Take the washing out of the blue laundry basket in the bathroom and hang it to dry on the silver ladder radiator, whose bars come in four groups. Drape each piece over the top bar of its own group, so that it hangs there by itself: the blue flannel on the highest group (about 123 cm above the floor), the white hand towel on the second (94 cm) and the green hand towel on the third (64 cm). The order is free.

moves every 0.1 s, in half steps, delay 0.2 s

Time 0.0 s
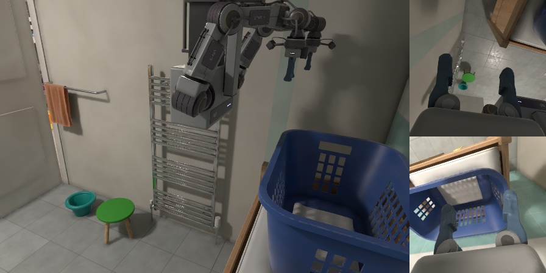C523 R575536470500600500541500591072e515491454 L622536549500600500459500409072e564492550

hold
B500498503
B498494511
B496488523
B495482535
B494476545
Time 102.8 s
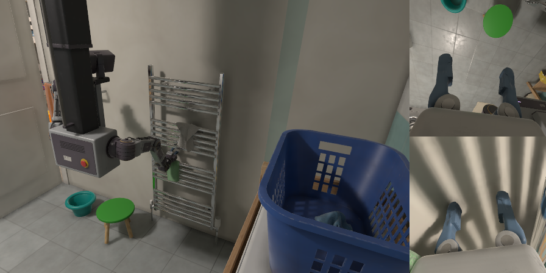C523 R459701670538465586486406468054e430660595 L301626664500600500592500462072e302583606

hold
hold
hold
hold
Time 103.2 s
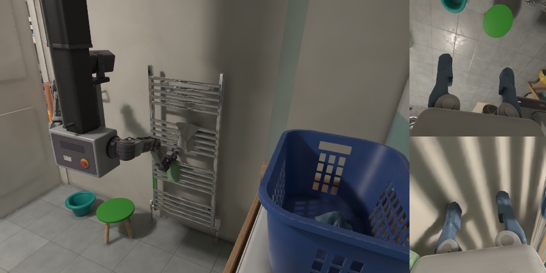C523 R459701670538465586486406468054e430660595 L301626664500600500592500462072e302583606

hold
hold
hold
hold
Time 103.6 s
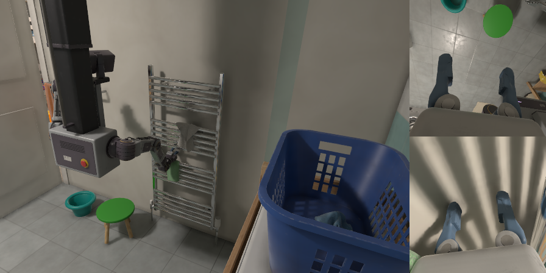C523 R459701670538465586486406468054e430660595 L301626664500600500592500462072e302583606

hold
hold
hold
hold
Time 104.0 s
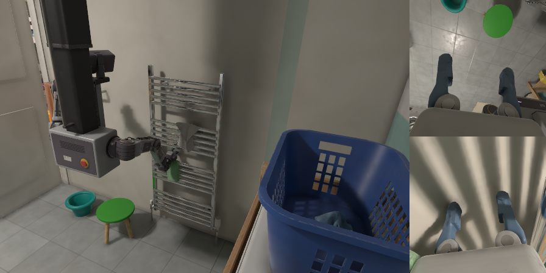C523 R459701670538465586486406468054e430660595 L301626664500600500592500462072e302583606

hold
hold
hold
R499496494494500503469
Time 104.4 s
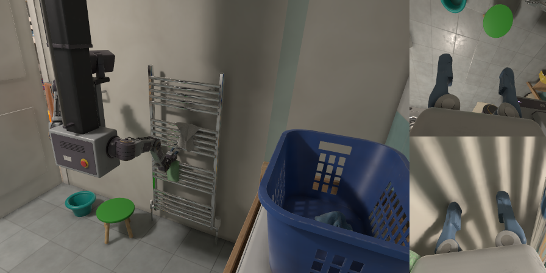C523 R459701670538465586486406468054e430660595 L301626664500600500592500462072e302583606

R496490487483500506500
R488492472472500510500
R480502455466500516500
R474510440461502519500
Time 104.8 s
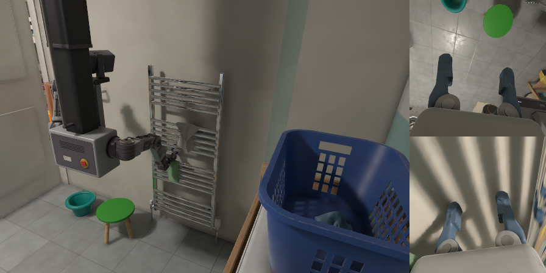C523 R458700669539472588488404474049e431656596 L301626664500600500592500462072e302583606

R471512433459500519500
R467504431457500518500
R467492429457500518500e517406480
R466478425457500520500e525400467
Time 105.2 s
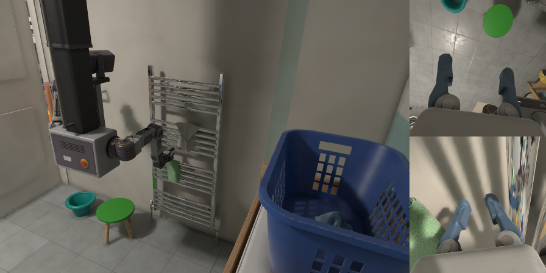C523 R454702659541497591499400498023e434640596 L301626664500600500592500462072e302583606

R466468423457500520500e537400450
R468460423457502520500e553406433
R471454428459502521518e561418419
R478448437461504523500
